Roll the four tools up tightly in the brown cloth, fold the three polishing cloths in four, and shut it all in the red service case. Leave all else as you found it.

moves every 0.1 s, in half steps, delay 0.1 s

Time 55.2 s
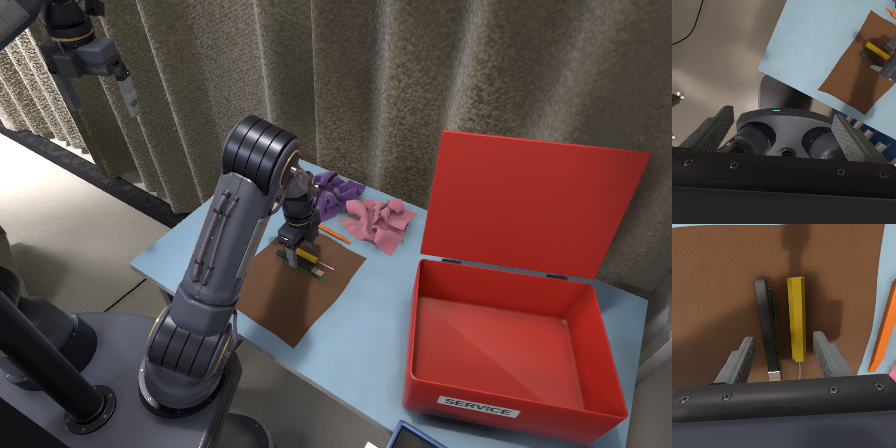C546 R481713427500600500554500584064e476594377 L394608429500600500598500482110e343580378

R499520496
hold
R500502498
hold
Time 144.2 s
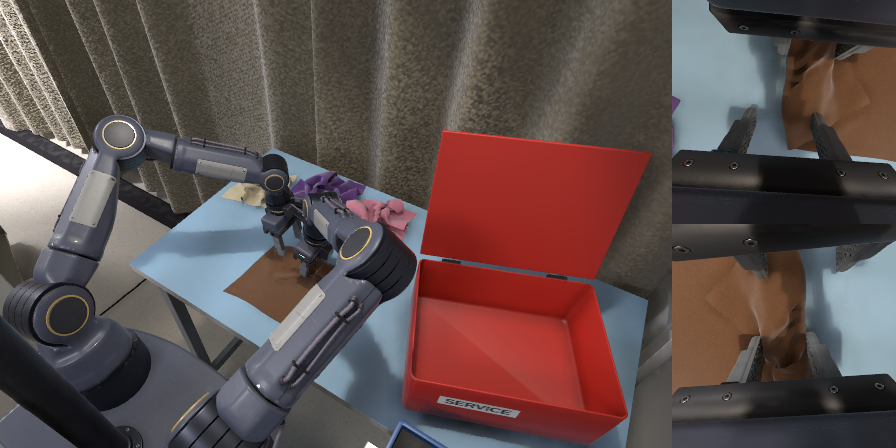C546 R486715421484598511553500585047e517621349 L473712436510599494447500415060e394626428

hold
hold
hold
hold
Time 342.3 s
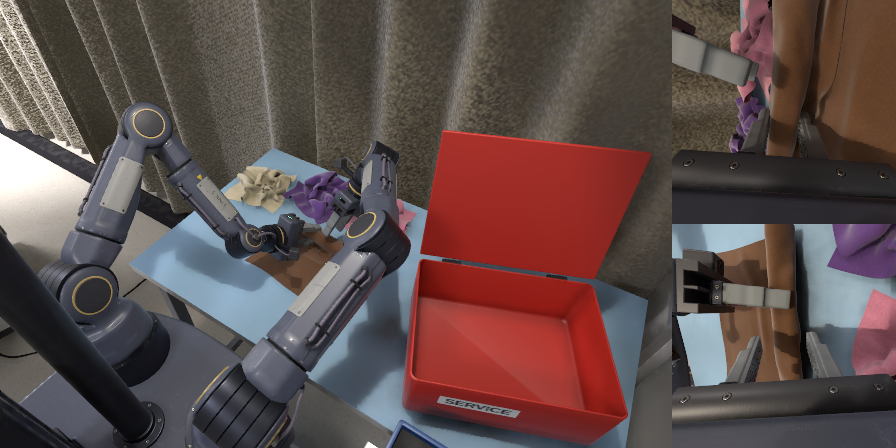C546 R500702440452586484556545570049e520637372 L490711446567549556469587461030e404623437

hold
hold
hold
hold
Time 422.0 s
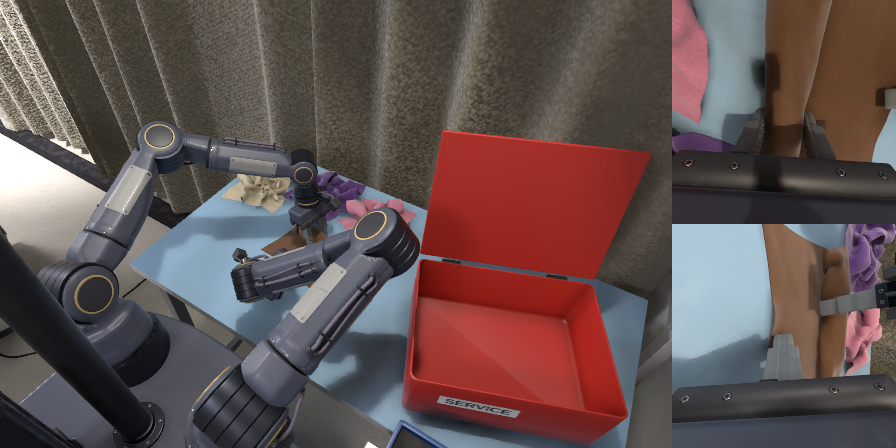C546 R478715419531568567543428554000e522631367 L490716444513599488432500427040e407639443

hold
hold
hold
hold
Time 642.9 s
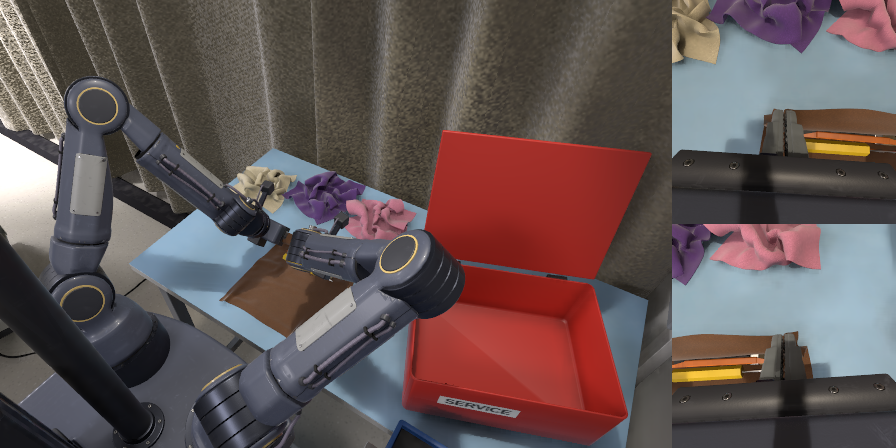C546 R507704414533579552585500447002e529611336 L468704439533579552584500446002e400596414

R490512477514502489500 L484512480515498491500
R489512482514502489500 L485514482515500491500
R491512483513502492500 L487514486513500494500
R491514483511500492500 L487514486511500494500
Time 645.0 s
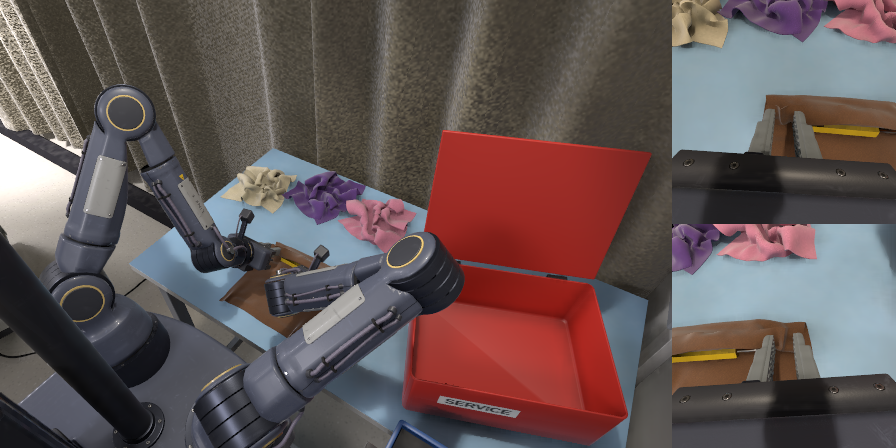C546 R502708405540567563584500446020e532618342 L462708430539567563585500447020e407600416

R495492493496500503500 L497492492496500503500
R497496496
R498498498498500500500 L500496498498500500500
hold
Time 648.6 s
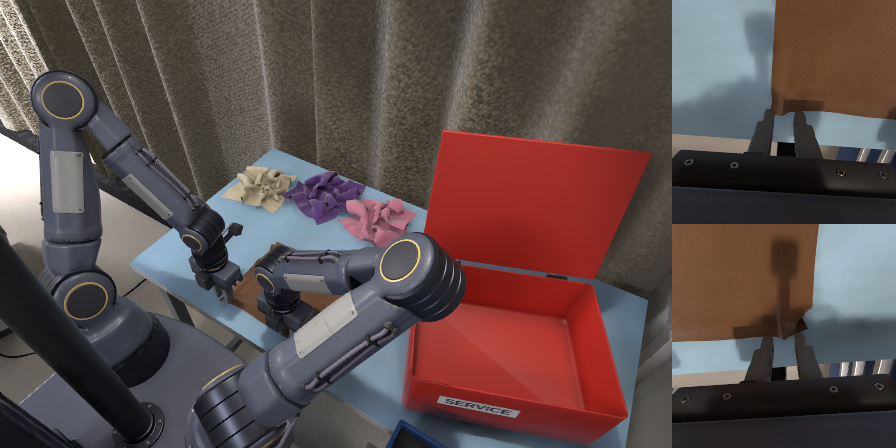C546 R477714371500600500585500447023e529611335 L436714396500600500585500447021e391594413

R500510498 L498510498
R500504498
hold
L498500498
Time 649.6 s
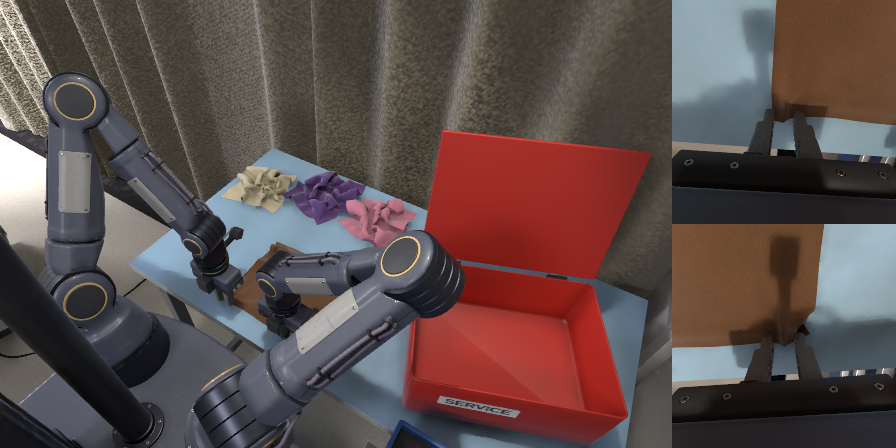C546 R477716372500600500585500447023e530612337 L436716397500600500585500447021e393595414

R500504498 L498502498
R500504498500500500494 L498502498500500500497
L500504498
L500504498500500500497
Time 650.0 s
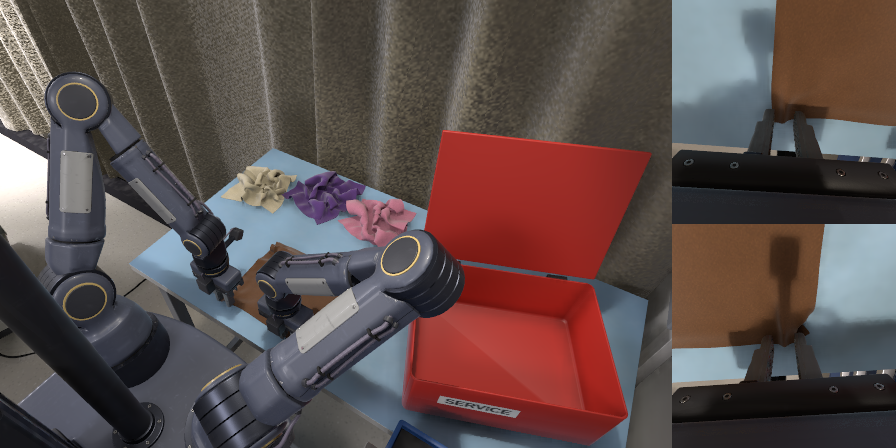C546 R477717371500600500585500447023e530612337 L436717396500600500585500447021e394595414

L498502498500500500497
hold
R498502498 L498502500500500500497
hold
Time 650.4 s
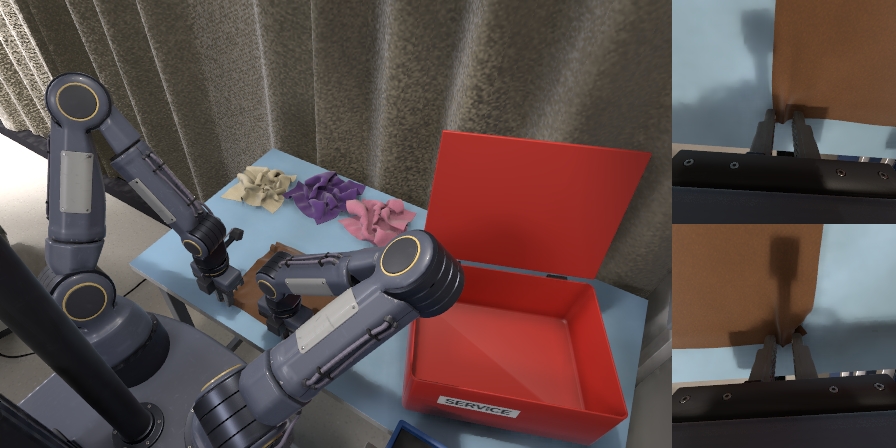C546 R477717371500600500585500447017e530612337 L436717396500600500585500447018e394595414

hold
R500502498500500500496 L498502498500500500497
hold
hold
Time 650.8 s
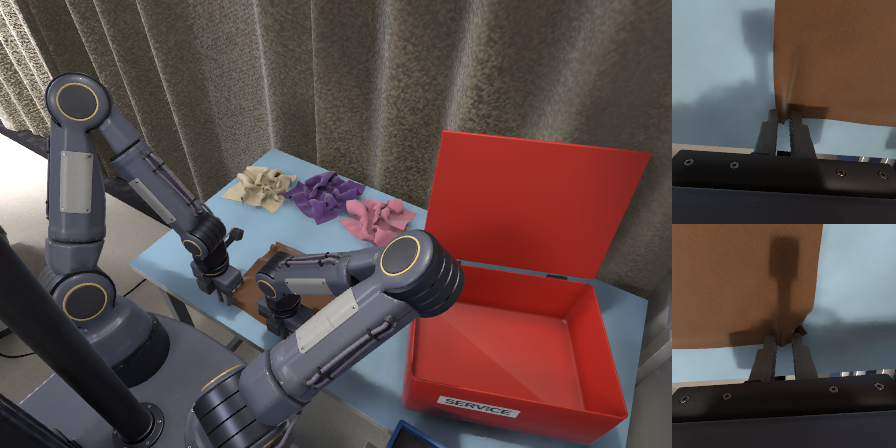C546 R477717371500600500585500447017e530612337 L436717396501600500585500447012e394595414

hold
R498502498498502500496 L498502498500500502497
hold
R500504498500500500500
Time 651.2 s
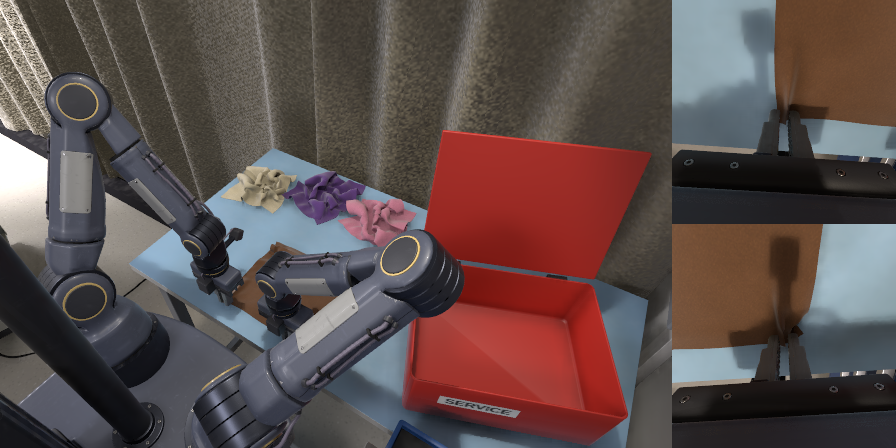C546 R477717371500600500585500447009e530612337 L436717396500600501585500447009e394595414

hold
R500502498
L498504500
hold
L498502500
hold
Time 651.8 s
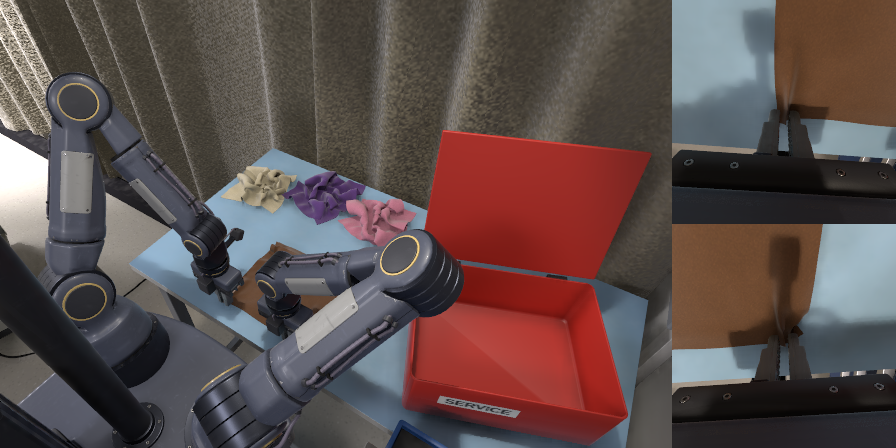C546 R477717371500600500585500447009e530612337 L436717396500600500585500447009e394595414

R500504498
hold
R500502498
hold
hold
hold
R500504498
hold
hold
R500502498
hold
hold
hold
R500504498
hold
hold
R500502498 L498504498
hold
L498502500
R500504498
hold
R500502498
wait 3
R500504498
hold
hold
R500502498
hold
hold
R500504498
hold
L498504498
R500502498
hold
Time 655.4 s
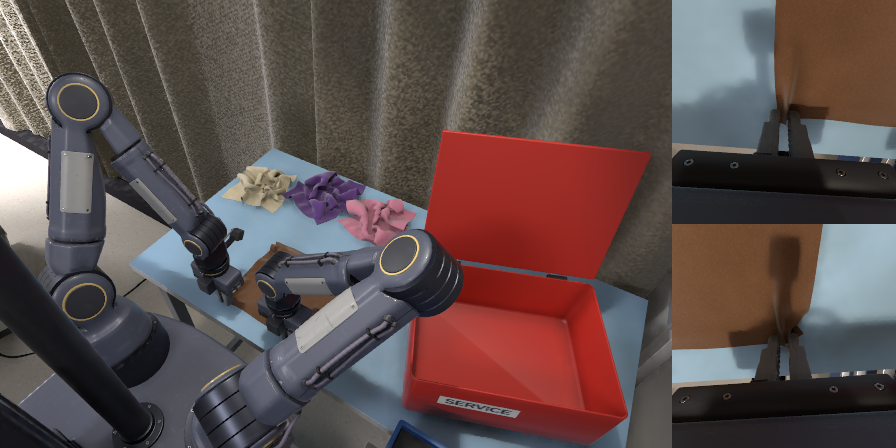C546 R477717371500600500585500447009e529612337 L437717396500600500585500447009e394595414

L498502500
R500504498
hold
R500502498
hold
R500504498500500500497 L498502498500500500497
hold
R500502498
R500502498498500500505
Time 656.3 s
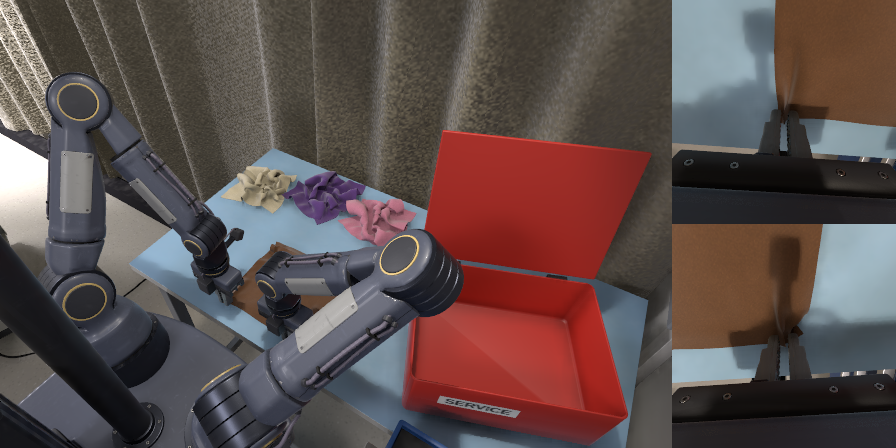C546 R476717372500600501585501447004e529612337 L437717396500600500585500447003e394595414

R501504496498502500497 L496502501500500500497
hold
hold
L494504501
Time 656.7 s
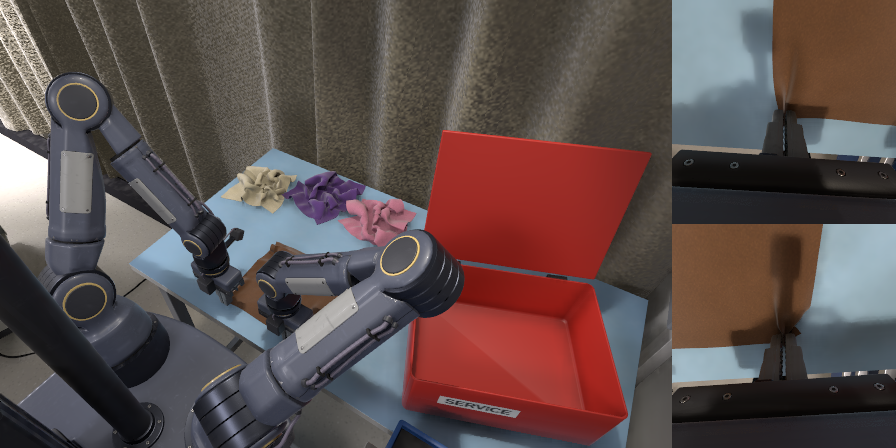C546 R476717372499600500585501447002e530612337 L437717396501600500584499446002e394595414

hold
hold
L496502501
hold
R501502496
L494504501
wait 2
R504500497 L496500501
R504496497 L496496503
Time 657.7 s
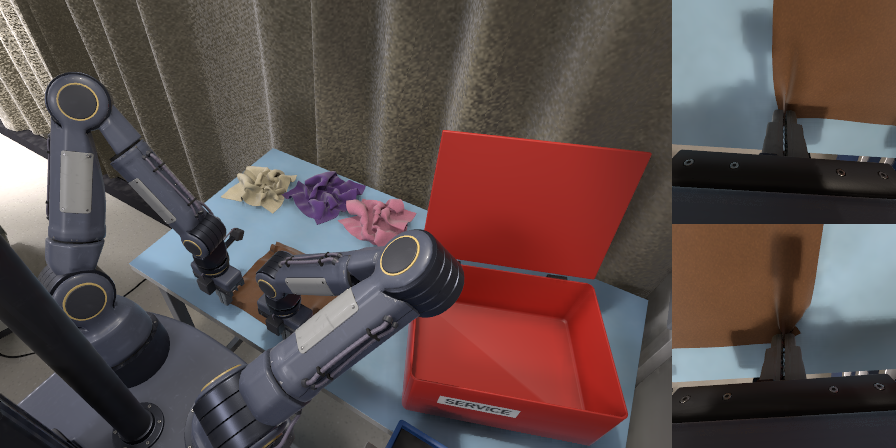C546 R476717372499600500585501447002e530612337 L437717396501600500584499446002e394595414

R504490499 L498490502
R504484501499500496500 L499482504501498504500
R507476505 L501476508
R508468511 L506470513
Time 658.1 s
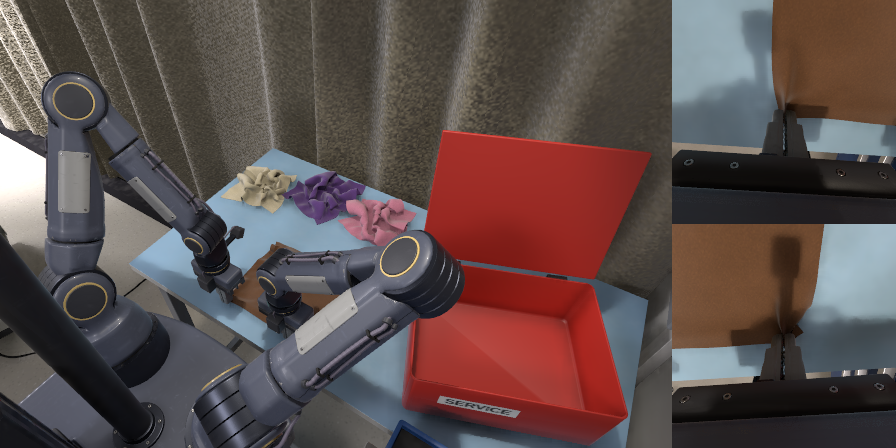C546 R477715372500600500585500447002e529610335 L437714397500600500585500447002e391594413

R513462516498500498500 L509464519
R516460522 L512458524
R519458527 L517456529
R522454531e501494482 L520454533
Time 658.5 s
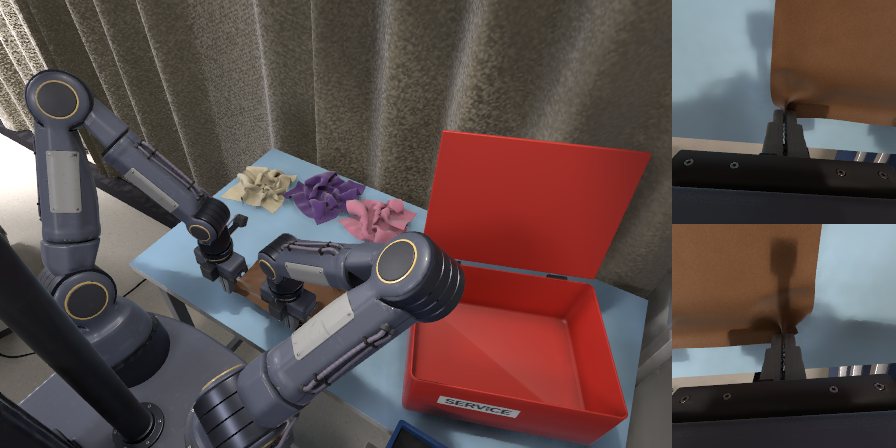C546 R479707377500600500585500447002e527607331 L440707401500600500585500447002e386592411

R524454534e502498487 L521456537
R527458538e501500494 L523456541
R528460542e500502502 L526460544
R530464545e503506508 L529464548
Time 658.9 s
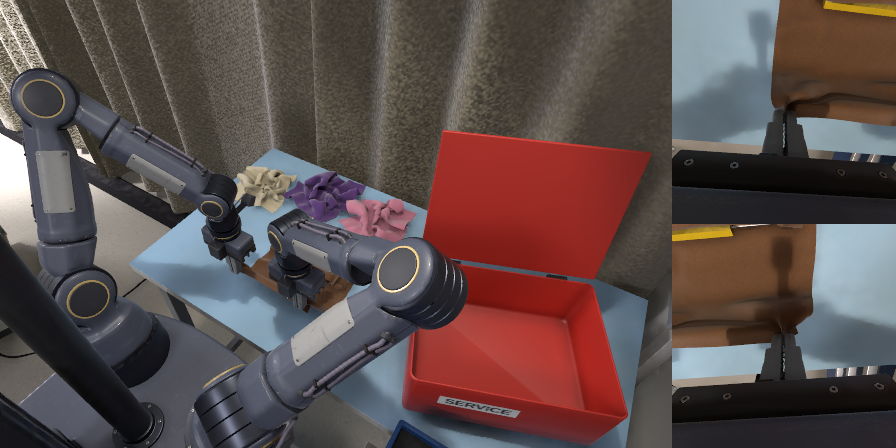C546 R484698385500600499585500447002e528607329 L445698409499600500585500447002e383592411

R533466549e504508513 L529468552
R533470551e503512520 L532470553
R534478553e504516524 L532476553
R536486553e505518530 L532484555
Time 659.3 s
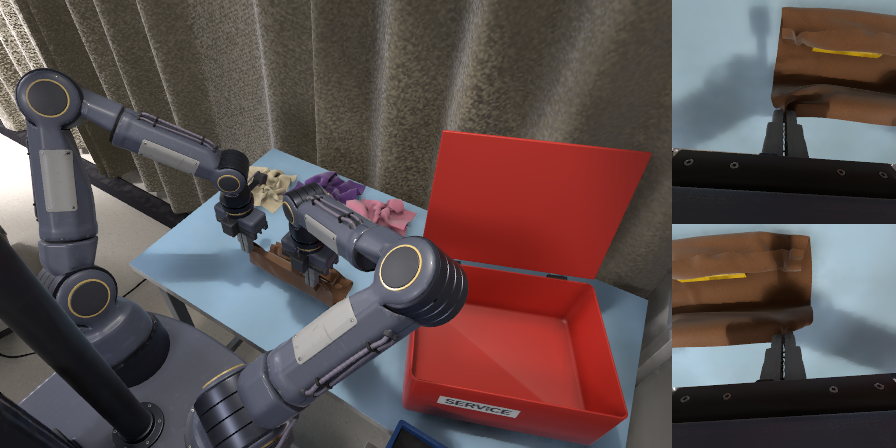C546 R491691395500600499585500447002e529609332 L452692419499600500585500447002e385594414

R536492557e506522533 L534492557
R537498559e507524537 L535498559
R536504557e505528540 L535504559
R536506553e505528538 L532508555
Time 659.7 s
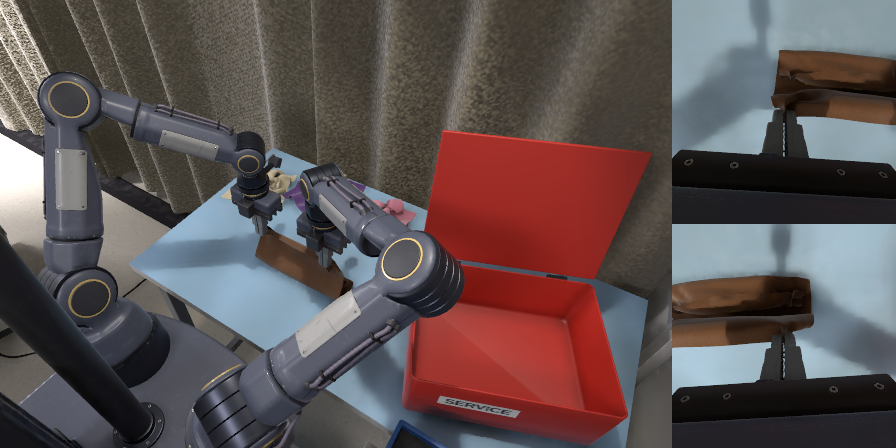C546 R498690407500600499585499447002e530614339 L459690431499600500585500447002e390599420

R533512549e505530538 L532514553
R533518547 L529518550
R530522543 L526522544
R527526540 L523526541
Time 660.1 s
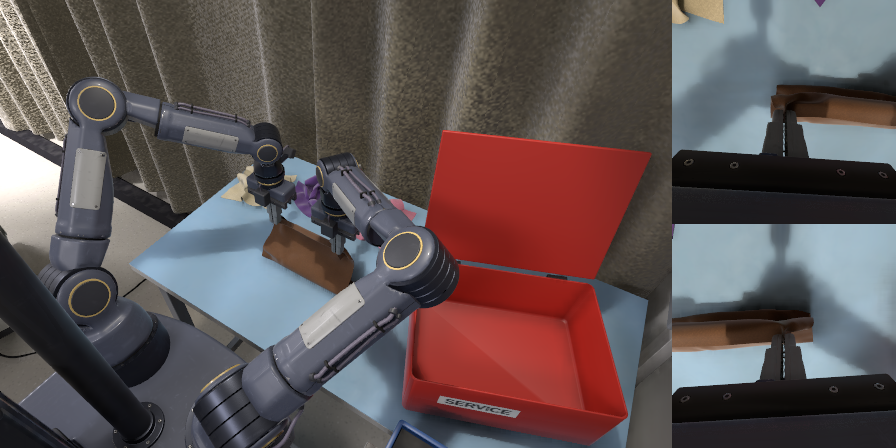C546 R505693418500600499585499447002e531620346 L466693442499600499585500447002e397605425

R525528538 L523528541
R525528536 L521528541
R522526533 L518526535
R519524527 L515524530
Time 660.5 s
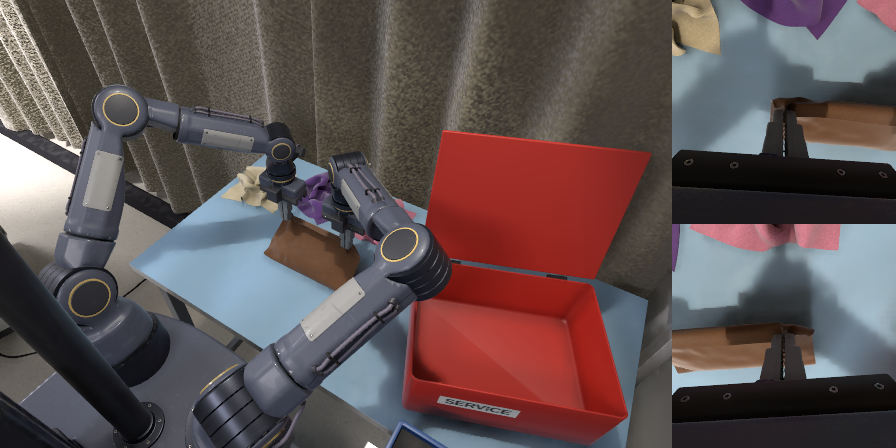C546 R510699426500600499585499447002e530625352 L471699450499600499585500447002e402611429

R516522524e500528522 L512522524
R516518520e501526518 L510520521
R513518516 L509520519
R511518514 L509518517
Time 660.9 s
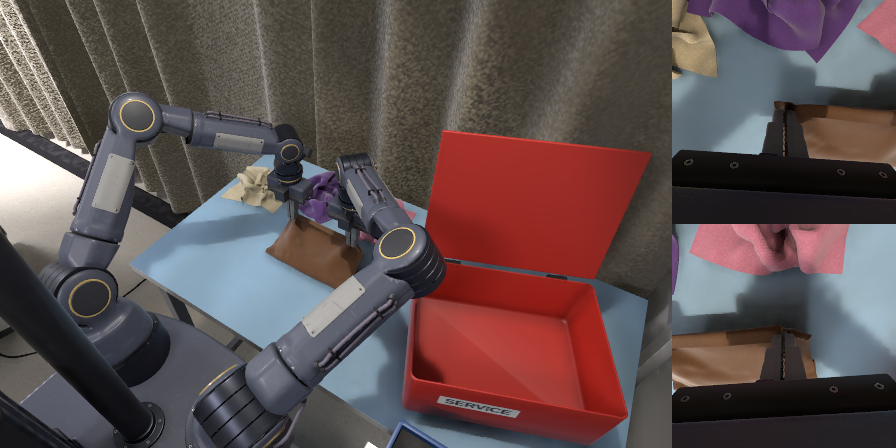C546 R513703430500600499585499447002e531629356 L474703455499600500585500447002e405615431

R510518512 L507516515
R510514510 L504512513
R507510507 L502510510
R505506503 L501506506
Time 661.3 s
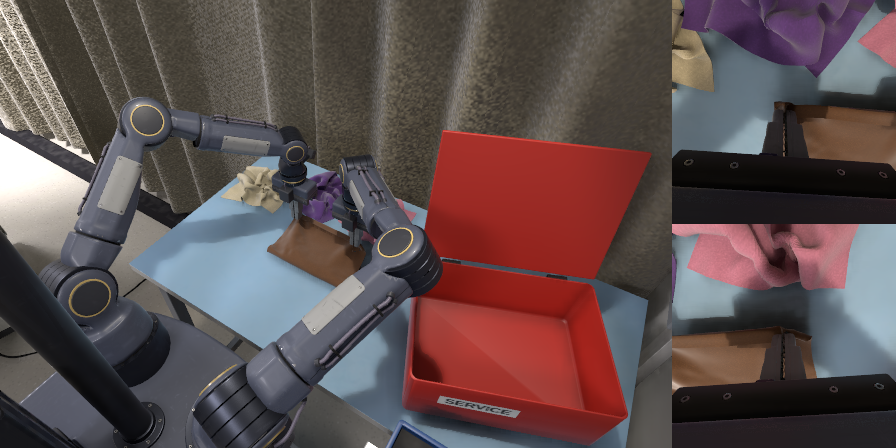C546 R515706433500600499585499447002e530632358 L476706458499600500585500447002e408618432

hold
L498500500
L496500501
hold
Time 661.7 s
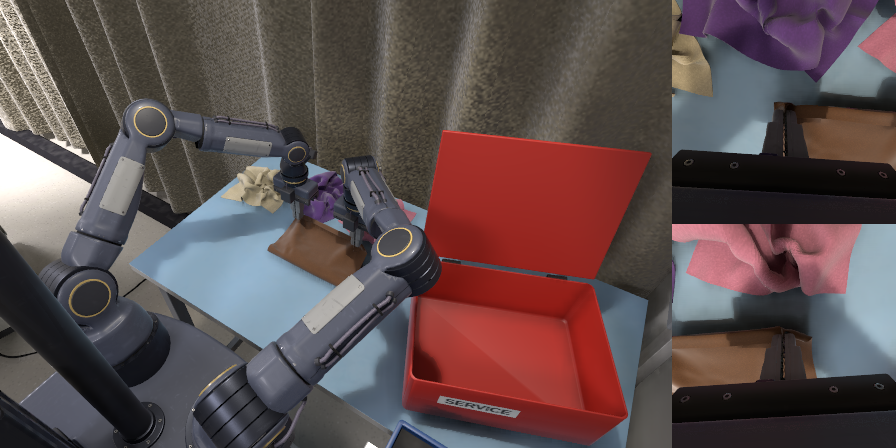C546 R516707434500600500585499447002e530633359 L476707458500600500585500447002e408619432

hold
hold
hold
hold
hold
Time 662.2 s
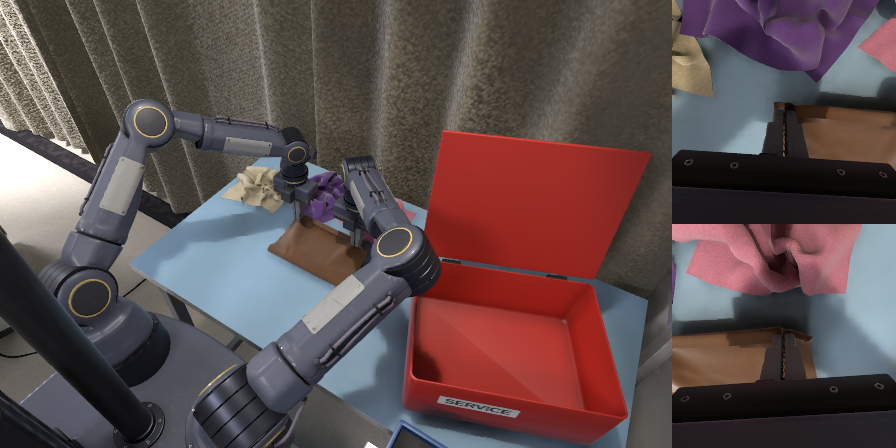C546 R516707434500600500585499447002e530633359 L476707459500600500585500447002e408619433

hold
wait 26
R499504496 L496506499
R499512496 L495512497e501510506
R497520494 L495520497e501512508
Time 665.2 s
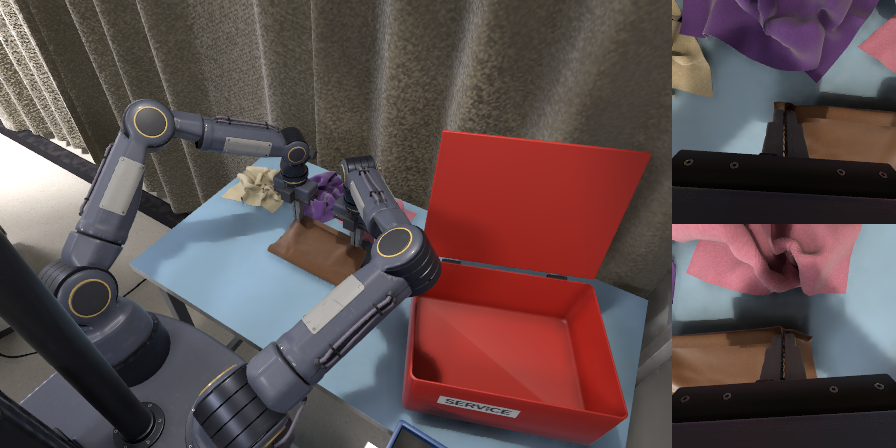C546 R515707434500600500585499447002e530633359 L476708459500600500585500447002e408619433

R497524494 L495524495502500500500e501512508
R497524492 L495524495
R494522491 L493522493
R494516489 L492516491
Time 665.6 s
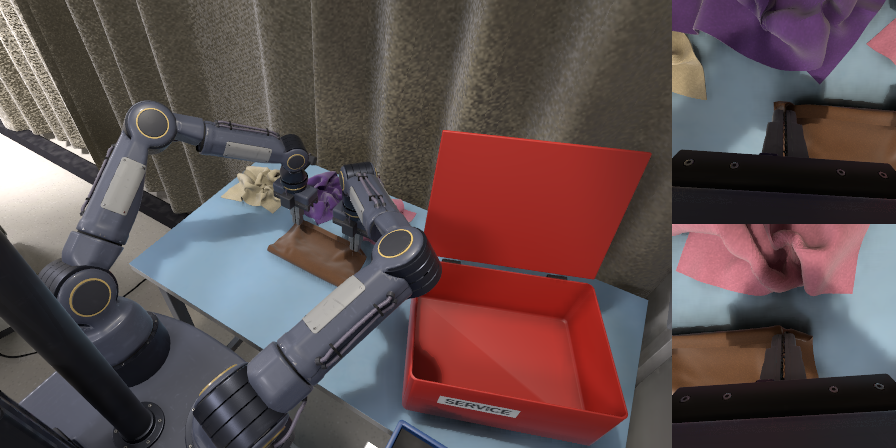C546 R515713433500600499585499447002e531635359 L476713458500600500585501447002e408621434

R494512487 L492512489
R496508489 L492508489
R496506490 L492506491
hold
